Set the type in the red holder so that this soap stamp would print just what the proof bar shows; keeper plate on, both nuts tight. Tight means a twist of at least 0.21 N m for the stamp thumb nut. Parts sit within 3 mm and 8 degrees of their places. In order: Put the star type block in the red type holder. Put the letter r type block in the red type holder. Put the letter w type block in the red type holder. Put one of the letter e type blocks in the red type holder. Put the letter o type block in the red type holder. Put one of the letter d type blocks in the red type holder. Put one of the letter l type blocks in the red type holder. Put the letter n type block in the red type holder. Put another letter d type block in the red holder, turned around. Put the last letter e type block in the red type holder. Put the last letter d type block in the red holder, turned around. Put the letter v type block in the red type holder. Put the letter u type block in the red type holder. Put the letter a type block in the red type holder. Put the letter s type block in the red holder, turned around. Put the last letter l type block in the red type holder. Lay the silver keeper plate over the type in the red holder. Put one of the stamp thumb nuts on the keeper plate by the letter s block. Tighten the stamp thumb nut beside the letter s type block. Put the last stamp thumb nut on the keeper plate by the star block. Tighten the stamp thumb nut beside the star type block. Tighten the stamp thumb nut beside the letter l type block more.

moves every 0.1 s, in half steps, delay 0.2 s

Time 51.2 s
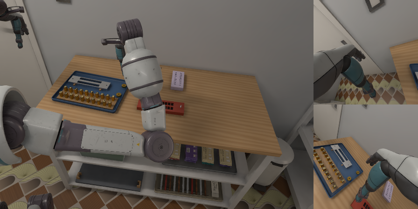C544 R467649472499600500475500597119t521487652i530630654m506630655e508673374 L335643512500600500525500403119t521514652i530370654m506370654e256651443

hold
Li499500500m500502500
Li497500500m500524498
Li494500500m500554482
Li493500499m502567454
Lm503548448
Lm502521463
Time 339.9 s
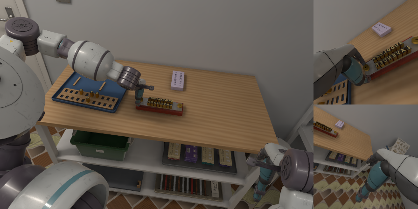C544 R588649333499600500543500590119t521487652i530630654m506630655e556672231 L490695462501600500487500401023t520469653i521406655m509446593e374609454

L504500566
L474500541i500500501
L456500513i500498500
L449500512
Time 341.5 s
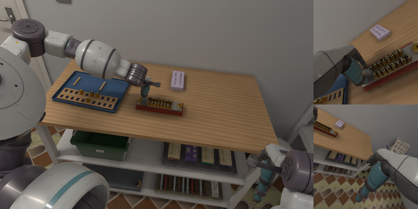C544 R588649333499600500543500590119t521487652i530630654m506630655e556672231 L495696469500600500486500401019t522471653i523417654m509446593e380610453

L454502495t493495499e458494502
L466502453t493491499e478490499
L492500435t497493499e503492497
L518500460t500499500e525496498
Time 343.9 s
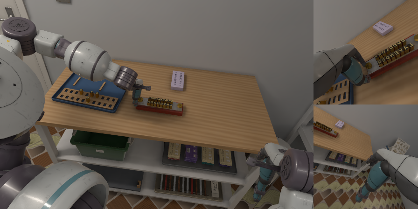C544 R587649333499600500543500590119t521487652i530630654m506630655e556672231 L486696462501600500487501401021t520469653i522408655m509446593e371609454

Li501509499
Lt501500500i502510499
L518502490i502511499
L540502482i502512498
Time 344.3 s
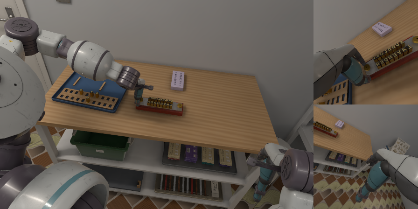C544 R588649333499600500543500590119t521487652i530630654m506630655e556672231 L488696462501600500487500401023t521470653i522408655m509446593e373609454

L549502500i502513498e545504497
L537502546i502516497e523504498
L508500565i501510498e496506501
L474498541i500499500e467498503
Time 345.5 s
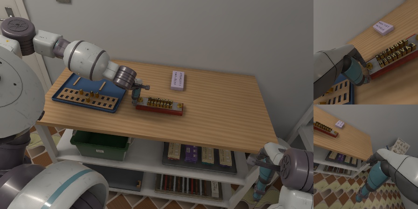C544 R587649333499600500543500590119t521487652i530630654m506630655e556672231 L485696462501600500486500401020t520469653i522412655m509446593e370610454

Li501503499
hold
Li501503499
L522498501i501504499
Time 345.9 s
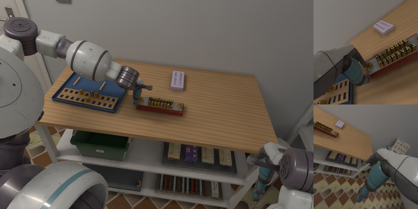C544 R587648334500600500543500590119t521487652i530630654m506630655e556672231 L486696463500600500489500401020t521470653i522412655m509446593e373609454

L526496514i501505499
L528484518
L525468510
L517464500501504497500i500501500
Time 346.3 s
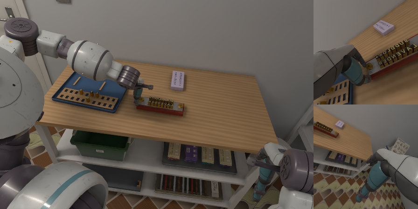C544 R587648333500600500543500590119t521487652i530630654m506630655e556672231 L487696464499600500489500401019t521470653i523415654m509446593e374610454

L502482499502496499500i500499501e501486497
L496494501502488499500i499498501e512494498
L497500503502482499500
L501500502502476499500
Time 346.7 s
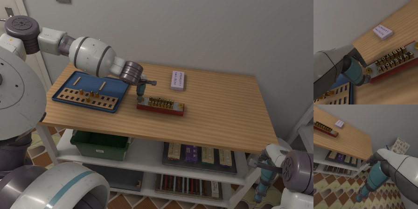C544 R588649333499600500543500590119t521487652i530630654m506630655e556673231 L490691465500600500489501401019t521470653i523415655m509446593e375607453

L502500499502470499500e535498496
L501498497503468501500
L500498500503468501500
L498502501503470501500
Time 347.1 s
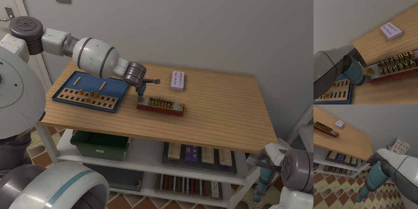C544 R588649333499600500543500590119t521487652i530630654m506630655e556672231 L490690465501600502507502400020t521470653i522414655m509446593e379608453

L501500502503474501500
L501498502503478503500e530496494
L502498499501482502500
L501496497501488502500
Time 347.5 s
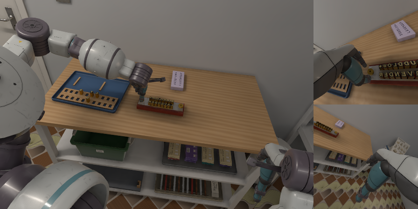C544 R588649333499600500543500590119t521487652i530630654m506630655e556672231 L489690466500600504527503404020t521470653i522414655m509446593e385608452

L500500500
hold
hold
hold
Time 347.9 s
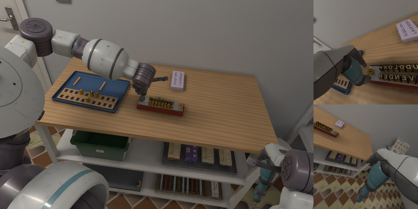C544 R588649333499600500543500590119t521487652i530630654m506630655e556672231 L490690465499600504534504406020t521470653i522414655m509446593e389608452

Lt500502500i500498500
Lt500511502i499487502
Lt500525502i499476501
Lt500535500i499465498
Lt501528498i500473497
Lt500521497i500481497
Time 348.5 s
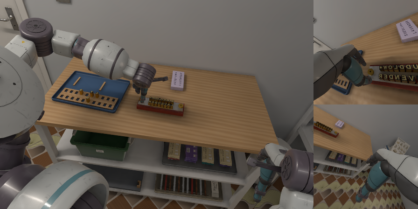C544 R588649333499600500543500590119t521487652i530630654m506630655e556672231 L490690465499600504534504406037t521481655i521401657m509446593e389608452

hold
hold
hold
Lt500493502i500503501
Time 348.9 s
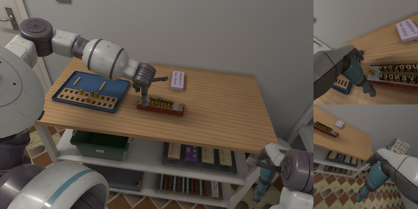C544 R588649333499600500543500590119t521487652i530630654m506630655e556672231 L490690465499600504534504406084t521513652i521372653m509446593e389608452

Lt500490502i500506501
Lt500487501i500509501
Lt500490500i500510500
Li500510500
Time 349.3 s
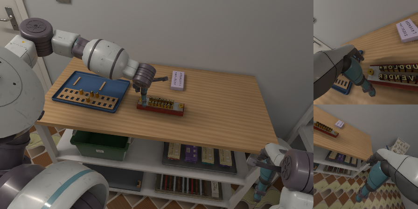C544 R588649333499600500543500590119t521487652i530630654m506630655e556672231 L490690465499600504534504406077t521509653i521376654m509446593e389608452

Li500510500
Lt500498498i500510499
Lt500494500i500510493
Lt500491500i501510488
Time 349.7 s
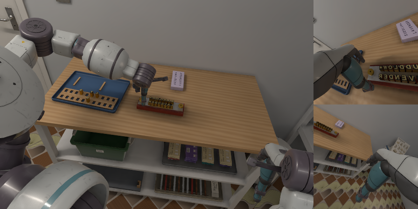C544 R588649333499600500543500590119t521487652i530630654m506630655e556672231 L490690465499600504534504406060t521498654i521389655m509446593e389608452

Lt501491497i503509484
Lt501489490i503509487
Lt502489484i502509493
Lt502491483i501504497
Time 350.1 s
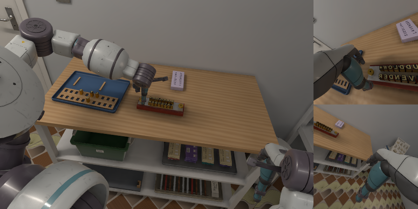C544 R588649333499600500543500590119t521487652i530630654m506630655e556672231 L490690465499600504534504406044t521489653i523404643m509446593e389608452

Lt501492489i500503499
Lt500496495i500502500
Lt500497499
hold
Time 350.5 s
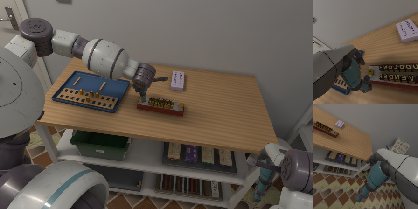C544 R588649333499600500543500590119t521487652i530630654m506630655e556672231 L490690465499600504534504406027t524476634i525412635m509446593e389608452

Lt500498500
L500508500t500499500i500501500
L500520500t500497499i500503499m500500497
L500532500t500498500i500499500m499500500
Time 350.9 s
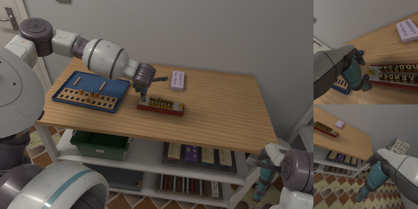C544 R588649333499600500543500590119t521487652i530630654m506630655e556672231 L490690465499600504534504406023t524473633i525413635m509446593e389608452

L500536500i500499500
L499530498m500500501
Le500500500
hold
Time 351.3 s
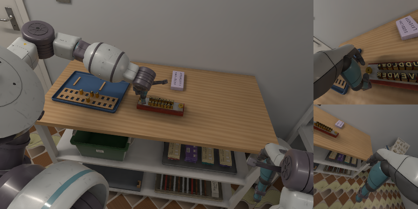C544 R588649333499600500543500590119t521487652i530630654m506630655e556672231 L490695465499600504534504406020t524471633i525414635m508446592e389611452

hold
hold
L501502504
L506504504
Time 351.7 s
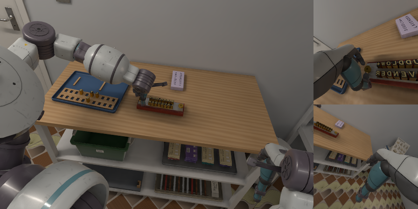C544 R588649333499600500543500590119t521487652i530630654m506630655e556672231 L489697465499600504534504406020t524470633i525414635m509446593e390611452

L508506504
L508508504
L505510502
L503510501
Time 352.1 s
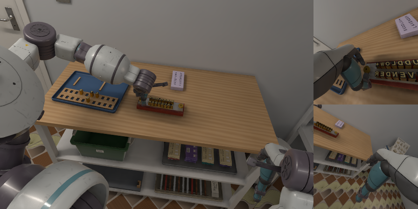C544 R588649333499600500543500590119t521487652i530630654m506630655e556672231 L490698465499600504534504406020t524470633i525414635m509446593e391612452

L500510500
L498510501
L500508500
L500506500
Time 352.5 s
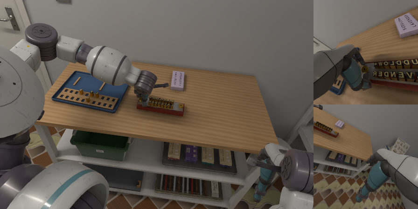C544 R588649333499600500543500590119t521487652i530630654m506630655e556672231 L491700466499600504534504406020t524470633i525414635m509446593e391613452

L500506500
L500506500
L500500500
hold
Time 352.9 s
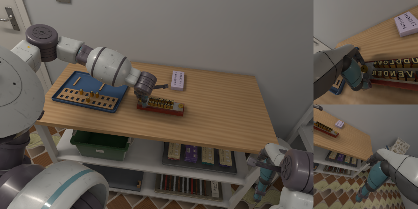C544 R588649333499600500543500590119t521487652i530630654m506630655e556672231 L491701466499600504534504406020t524470633i525414635m509446593e391614452

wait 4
Lt500498500i500502500
Lt500495500i500505500
hold
Li500505500
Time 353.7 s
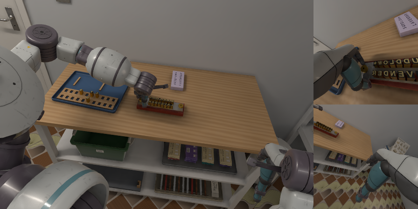C544 R588649333499600500543500590119t521487652i530630654m506630655e556672231 L491701466499600504534504406020t524470633i525414635m509446593e391614452

Li501505500
Lt500499500i500499500
Lt500498500i500499500
Lt500497500
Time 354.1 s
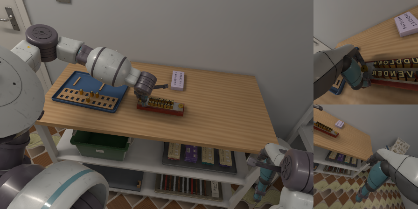C544 R588649333499600500543500590119t521487652i530630654m506630655e556672231 L491701466499600504534504406012t524465633i526419636m509446593e391614452

Lt500497500
Lt500497500
L500500500t500501500
Lt501498498i501505498m500500499
Lt501491495i502512495m500500496
Lt502484493i503517492
Lm500500496
Lt502485494i503515493m500500496
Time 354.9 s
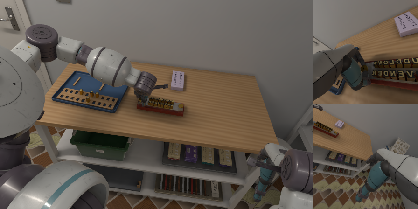C544 R588649333499600500543500590119t521487652i530630654m506630655e556672231 L491701466499600504534504406008t524462632i526420635m509446591e391614452

Lm500500496
Lm500500496
L500498500500504500500m500500496
L500498500500512500500
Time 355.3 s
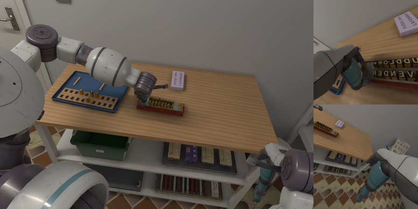C544 R588649333499600500543500590119t521487652i530630654m506630655e556672231 L491701466499600504534504406007t525460632i527421634m509446586e391615452

L500498500500520500500m500500496
L500498500502528499500
L500498500502532499500
L500498500500532500500m500499499e465486504
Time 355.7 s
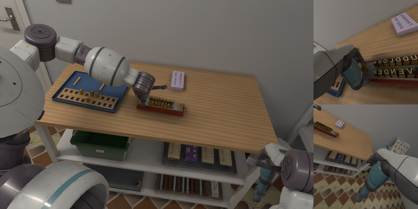C544 R588649333499600500543500590119t521487652i530630654m506630655e556672231 L491701466499600504527504404007t525460632i527421634m509445581e389614452

L500498500500532500500
L501498502500532500500
L501498502499532498500
L501498502499530498500
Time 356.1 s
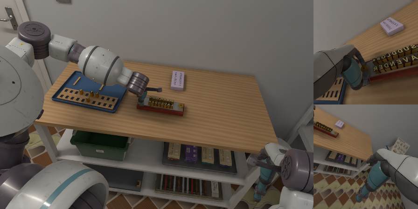C544 R588649333499600500543500590119t521487652i530630654m506630655e556672231 L491701466500600505505505400007t524460632i527421635m509445579e383612453

L501498502499526498500e471490502
L502498499
hold
L502498499500500500500
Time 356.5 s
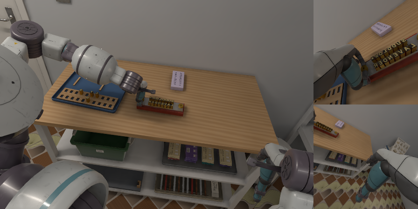C544 R588649333499600500543500590119t521487652i530630654m506630655e556672231 L491701466501600504484505401007t525460632i527421635m509445579e377612454

hold
L502498499500504500500
L500498500500512500500
L500498500500524500500
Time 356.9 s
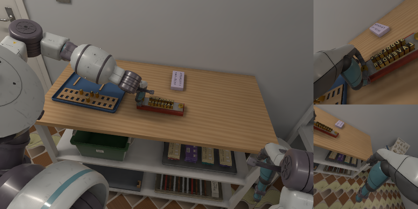C544 R588649333499600500543500590119t521487652i530630654m506630655e556672231 L491701466501600505482505402007t525460632i527421635m509445579e376611454

L500498500500532500500
L500498500500536500500
L500498500499536498500e464496500
L501498497499530498500
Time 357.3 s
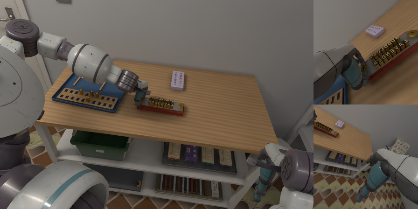C544 R588649333499600500543500590119t521487652i530630654m506630655e556672231 L491701466501600504468505405007t525460632i527421635m509445579e372611454

hold
L501498497500506500500
hold
hold
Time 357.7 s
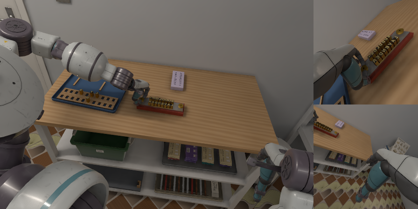C544 R588649333499600500543500590119t521487652i530630654m506630655e556672231 L491701467502600504450505413007t525460632i527420635m509445579e366611454

L501498497499512498500
L499498498500522500500
L499498498500532500500
L499498498500536500500e474494499
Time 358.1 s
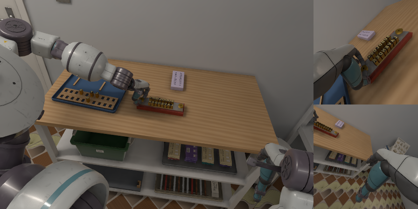C544 R588649333499600500543500590119t521487652i530630654m506630655e556672231 L491701467503600504447505415007t525460632i527421635m509445579e365611454

L499496498499536498500
L499496498499532498500
L501496497499520498500
hold
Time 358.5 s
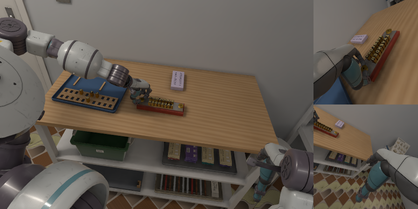C544 R588649333499600500543500590119t521487652i530630654m506630655e556672231 L491701467503600503429504430007t525460632i526420635m509445579e360610454

hold
L499500498500500500500
hold
hold
L501498497
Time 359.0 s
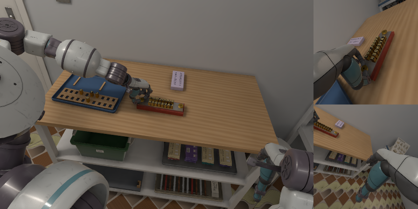C544 R588649333499600500543500590119t521487652i530630654m506630655e556672231 L491701467504600503424505436007t526460632i526420635m509445579e358611454

L500500500
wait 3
Lt499486494
Lt499493497i501508497
Lt500501500i500501500
Li500499500
hold
Lt500501500i500499500
hold
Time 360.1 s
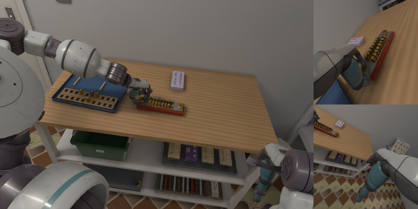C544 R588649333499600500543500590119t521487652i530630654m506630655e556672231 L491701467504600503424505436010t527462633i526419635m509445579e358611454

Lt500506501i500495499m500500501
Lt498509502i499494499m500501507
Lt498507501m500502509
Lt498505500i500499500m500501509
L499500498500496500500t498503500i500501501m500500507
L501496496500486500500
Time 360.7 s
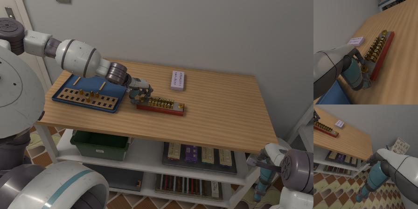C544 R588649333499600500543500590119t521487652i530630654m506630655e556672231 L491701467504600503423505436020t525470634i525413635m509446585e358611454

L501496496500472500500t500499500m500499503
L501498497500458500500e532498501
L501500497501440502500m500500501
L502498499501426502500
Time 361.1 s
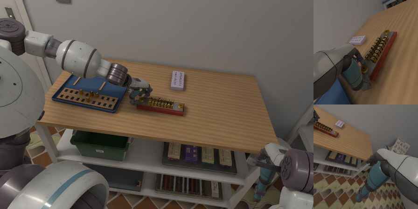C544 R588649333499600500543500590119t521487652i530630654m506630655e556672231 L490701466504600503430505429022t524472634i525413635m509446592e359611454

L503500497501416502500e587506499
L504502499501414502500e600502494
L504500499501418504500
L502500499501428504500e586512491
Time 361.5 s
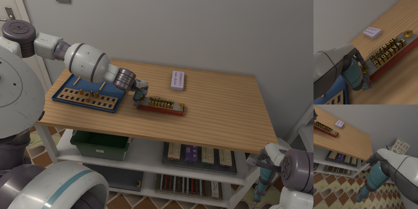C544 R588649333499600500543500590119t521487652i530630654m506630655e556672231 L490701466503600503471504404021t524471633i525414635m509446593e371612454

L502500499501442504500
L502500499501456502500
L501500497501472502500
hold
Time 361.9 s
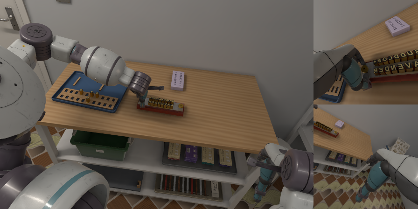C544 R588649333499600500543500590119t521487652i530630654m506630655e556672231 L491701466500600504522504402021t524471633i525414635m509446593e387614453

hold
hold
L501502502t500498500i500502500
L501504502498500501500t500495500i501505500e506494498
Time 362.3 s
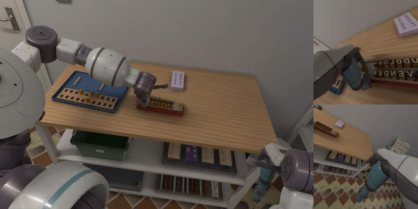C544 R588649333499600500543500590119t521487652i530630654m506630655e556672231 L491701466499600505533505406021t524471633i525414635m509446593e391616452

Li501505500e506494498
Li501505500
Lt500498500i500505500
Lt500498500i499500500
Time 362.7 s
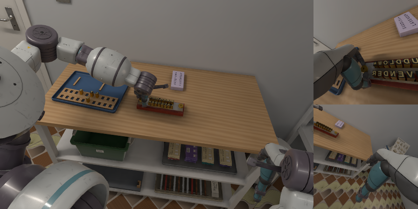C544 R588649333499600500543500590119t521487652i530630654m506630655e556672231 L491701466499600504534504406014t524466633i526418636m509446593e391615452

Lt500498500
Lt500499500
Lt500496498i501508497m500500498
Lt501490495i503515494m500501496
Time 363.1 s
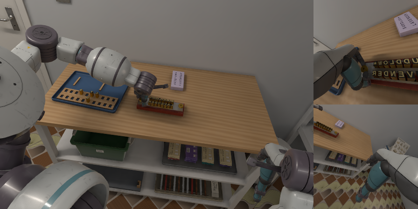C544 R588649333499600500543500590119t521487652i530630654m506630655e556672231 L491701466499600504533504406012t524464633i526418636m509446593e391615452

Lt502485493i504519491
Li503517492m500500496
Lt502484494m500500496
L499498498500502500500m500500496
